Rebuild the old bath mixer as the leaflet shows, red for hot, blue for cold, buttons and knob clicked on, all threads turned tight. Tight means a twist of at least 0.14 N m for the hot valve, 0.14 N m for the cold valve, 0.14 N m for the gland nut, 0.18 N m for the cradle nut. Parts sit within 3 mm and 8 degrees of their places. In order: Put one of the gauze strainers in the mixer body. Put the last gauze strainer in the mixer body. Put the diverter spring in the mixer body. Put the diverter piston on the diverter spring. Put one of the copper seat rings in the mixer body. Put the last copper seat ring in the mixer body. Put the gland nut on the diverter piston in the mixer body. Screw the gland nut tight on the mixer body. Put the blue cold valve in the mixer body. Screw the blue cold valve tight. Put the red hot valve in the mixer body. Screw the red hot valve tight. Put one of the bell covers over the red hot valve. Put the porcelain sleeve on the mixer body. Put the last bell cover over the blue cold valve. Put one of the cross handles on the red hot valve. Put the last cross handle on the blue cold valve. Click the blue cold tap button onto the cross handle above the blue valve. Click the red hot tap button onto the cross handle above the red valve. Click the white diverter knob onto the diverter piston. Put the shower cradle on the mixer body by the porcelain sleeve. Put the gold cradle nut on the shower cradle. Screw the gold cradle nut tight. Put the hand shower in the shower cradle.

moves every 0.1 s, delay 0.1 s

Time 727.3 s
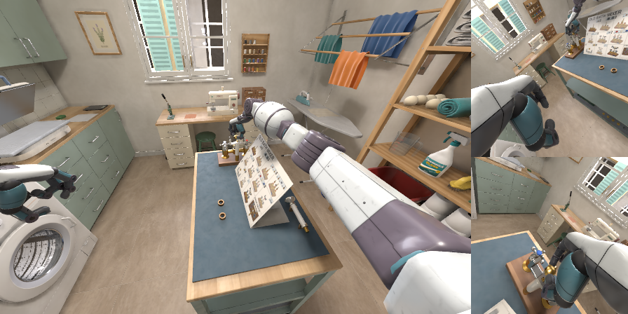C536 R503622469500600499437501577009t524537633i527577635m509555579e563569346 L376590318501600500487500401017t524468633i525415635m508446593e331545186

R500503500
hold
hold
hold
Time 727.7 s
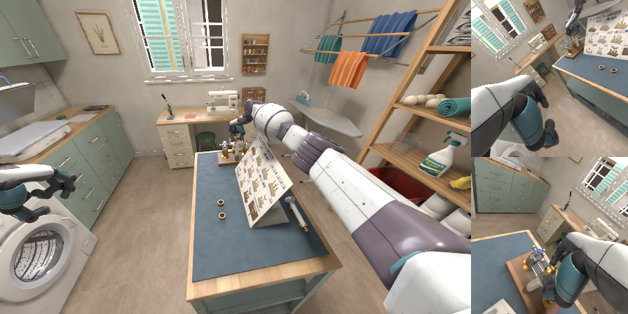C536 R503623470500600500437501577009t524537633i527577635m509555579e563569346 L376590318501600500487500401017t524468633i525415635m508446593e331545186

R502501498
R503502497
R503503497
R503502497
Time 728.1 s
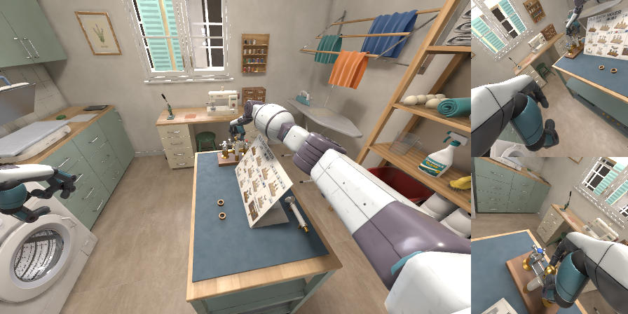C536 R504624469501600500437501578009t524537633i527577635m509555579e564570346 L376590318501600500487500401017t524468633i525415635m508446593e331545186

R502502498
R501503499
R500504500e501498500
R499504500
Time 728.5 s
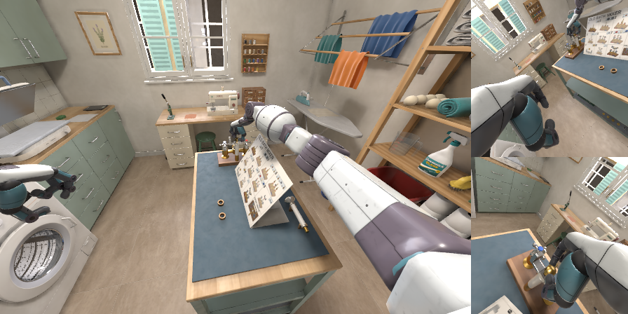C536 R505625468501600500437501578009t524537633i527577635m509555579e566571346 L376590318501600500487500401017t524468633i525415635m508446593e331545186

R500503500
R500503500
hold
hold
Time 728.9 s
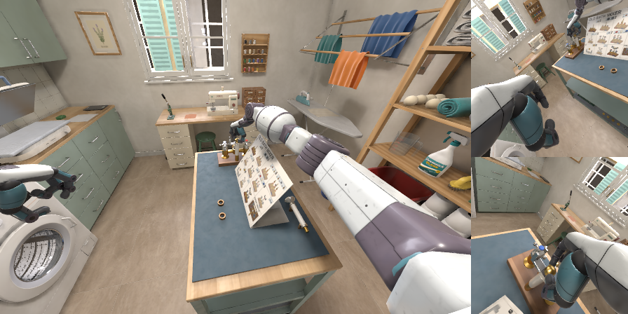C536 R505627468501600500437501578009t524537633i527577635m509555579e566571346 L376590318501600500487500401017t524468633i525415635m508446593e331545186

hold
hold
hold
R500502500t502509497i502490495m500501500
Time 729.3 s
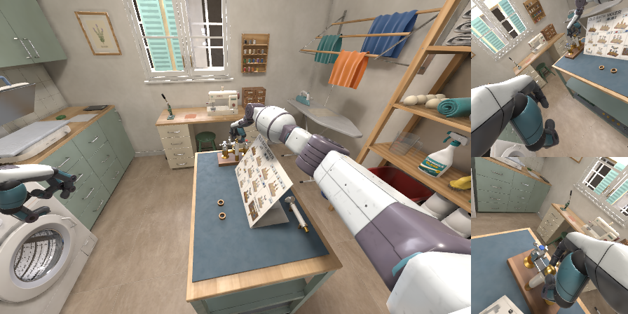C536 R505627468501600500437501578009t524537633i527577635m509555579e566571346 L376590318501600500487500401017t524468633i525415635m508446593e331545186

R500503500t502512496i502487494
R500504500
R500502500500502500500t501514495i502487494
R500501500500511500500
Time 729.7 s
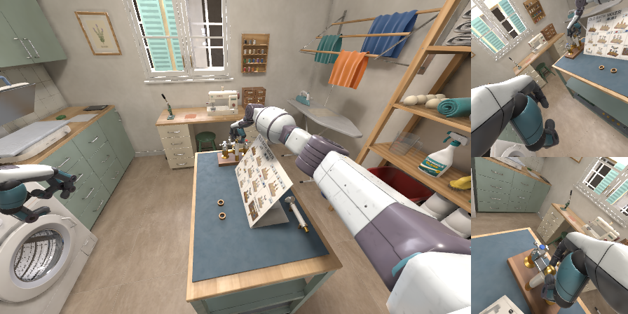C536 R505627468500600500437500578009t525537633i526576634m509556579e566572345 L376590318501600500487500401017t524468633i525415635m508446593e331545186

R501501499500520500500
R501501499500526500500
R501501500500528500500
R501501499500531499500
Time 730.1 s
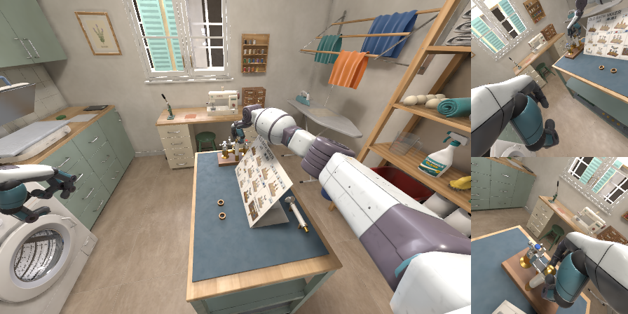C536 R505628468500600500457500590009t524537633i526576635m509556579e571572345 L376590318501600500487500401017t524468633i525415635m508446593e331545186

R501501499500533499500
R500502499500537499500e485494503
R500501499499538499500
R500501500500528499500
